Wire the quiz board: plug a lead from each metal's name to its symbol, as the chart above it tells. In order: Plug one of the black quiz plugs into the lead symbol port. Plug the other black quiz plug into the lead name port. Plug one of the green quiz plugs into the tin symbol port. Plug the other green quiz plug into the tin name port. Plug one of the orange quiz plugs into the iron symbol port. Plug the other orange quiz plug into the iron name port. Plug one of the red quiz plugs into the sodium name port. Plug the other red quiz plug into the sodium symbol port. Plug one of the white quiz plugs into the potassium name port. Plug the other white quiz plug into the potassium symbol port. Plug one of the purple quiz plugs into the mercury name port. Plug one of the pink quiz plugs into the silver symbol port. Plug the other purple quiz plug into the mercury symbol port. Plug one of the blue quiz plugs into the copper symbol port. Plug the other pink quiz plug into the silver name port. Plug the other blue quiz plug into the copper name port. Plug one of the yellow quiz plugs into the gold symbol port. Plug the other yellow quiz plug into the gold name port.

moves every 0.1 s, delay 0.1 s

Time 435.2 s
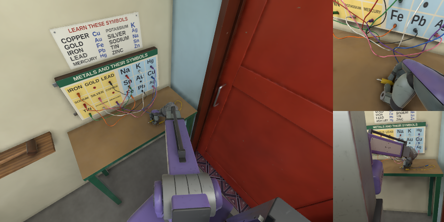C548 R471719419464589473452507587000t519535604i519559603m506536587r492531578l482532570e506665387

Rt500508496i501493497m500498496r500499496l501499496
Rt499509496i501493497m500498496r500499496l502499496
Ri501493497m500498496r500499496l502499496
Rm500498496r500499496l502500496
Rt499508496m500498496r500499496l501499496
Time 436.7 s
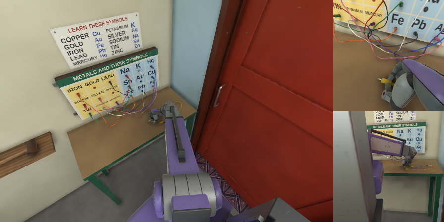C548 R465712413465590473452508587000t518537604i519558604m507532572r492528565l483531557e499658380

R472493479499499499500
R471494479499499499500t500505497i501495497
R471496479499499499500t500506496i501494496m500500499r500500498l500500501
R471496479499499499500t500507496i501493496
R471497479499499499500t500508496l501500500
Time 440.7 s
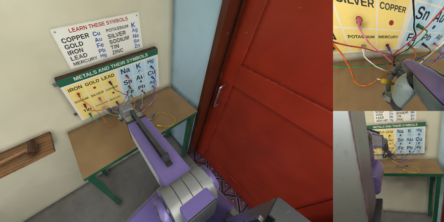C548 R419696405458590490508515599000t518537604i519558604m507533572r492530565l483531558e454643362

R499498505500511500500
R500498504500511500500
R501498504500510500500
R501499503500510500500
R501499502500511500500
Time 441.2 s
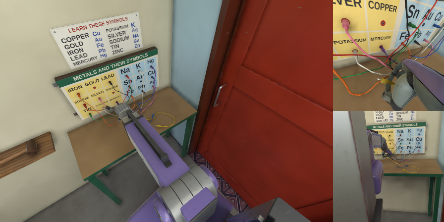C548 R418696408456590497525515596000t518537604i519558604m507533572r492530565l483531558e450643361

R502499501500512500500
R503499501500512500500
R504499500500512500500
R504499499500512500500
R505499497500512500500
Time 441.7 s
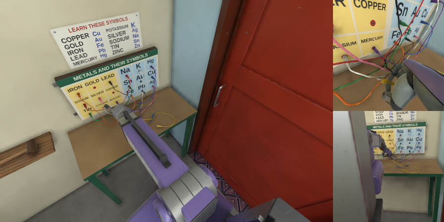C548 R419696409456590505543516589000t518537604i519558604m507533572r492530565l483531558e447643359

R506500496500513500500
R507500495500513501500
R507500494500513501500
R508500493499514500500
R509500492499515500500
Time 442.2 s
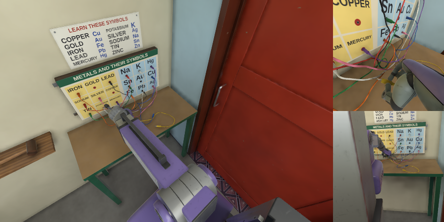C548 R422696407457589515561516578000t518537604i519558604m507533572r492530565l483531558e444643356

R509500492500515500500
R510500490500515500500i501495497r499500499
R510501489500515500500
R511501489499516500500
R511501490500515500500
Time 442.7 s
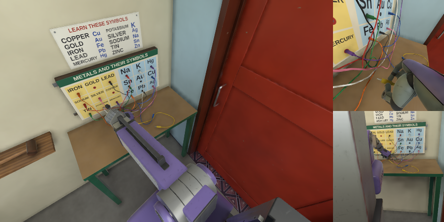C548 R427696402462589525578517560000t518537604i519558604m507533572r492529565l483531558e442643352

R510501490500514500500
R509501490500511500500t500504498
R508501491499508500500
R506501494499505500500
hold
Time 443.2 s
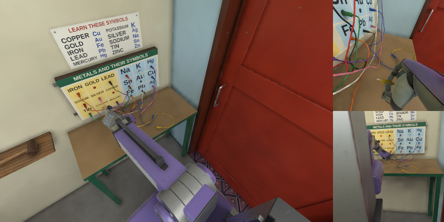C548 R431697398467589531588517544000t518536604i519558604m507533572r492529565l483531558e441643349

R501500499
hold
hold
R500506500501499499500
R500513501502498498500
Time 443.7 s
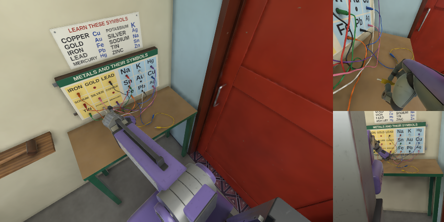C548 R431697398468589531589517542000t518536604i519558604m507533572r492529565l483531558e441644349

R499522502503497496500
R499528502504496495500
R498532502504495496500
R498532502503495497500t501505497
R499527502501496498500t501506496i501495497m500500499
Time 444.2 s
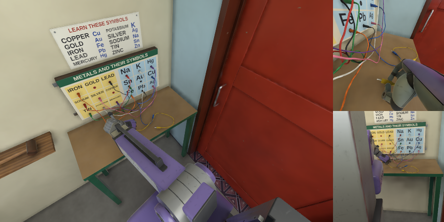C548 R431710399471589534587509549000t518536604i519558604m507533572r492529565l483531558e439657348

R499519501501497498500t501505497i501496498l501500500
R500510500t500502499i500499499m500500499r500500499l501500500
Rt499500500i500501500m500500501r500500501l500500501
R501500500t500499500m500500501r500500501l500500501
Rt500498500r499500500
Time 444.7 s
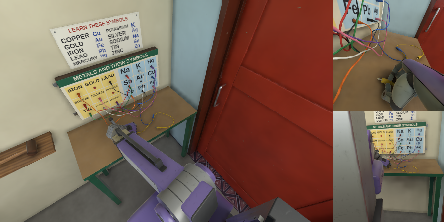C548 R430716399472590535585506552000t518536604i519559603m507533572r492529566l483531558e438662348

Ri500501501r500500499
Rt499496501i499503501
Rt499493502i499508502m500501503r500500503l500500502
Rt498492502i498509502m500502506r499501505l500501505
Rt499493501i498510502m500502507r499501506
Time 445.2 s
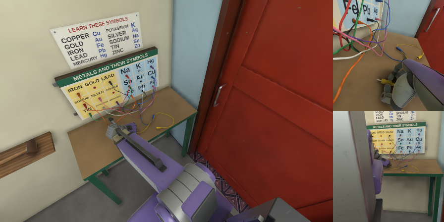C548 R430716399472590535585507552002t518531605i519562604m507533573r492529567l482531559e438662348

Rt499496499i498508502m500502506r499501506l501500506
Rt500498498m499500507r500502504l500501507
R501500500i498508503m499501506r500501503
R501492500t500502499m499501506r500501503l500501505
R501483500t500502500
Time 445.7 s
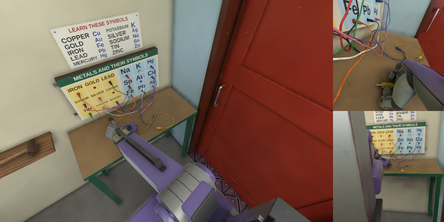C548 R437714400472590534584506553011t517526604i518568604m506535584r491531575l482532568e446659349

R501473501499505498500i499501501m500501502r500500502l500501502
R500470500499510495500i501496499l500501502
R500478500499509496500i501495499
hold
Ri500497499
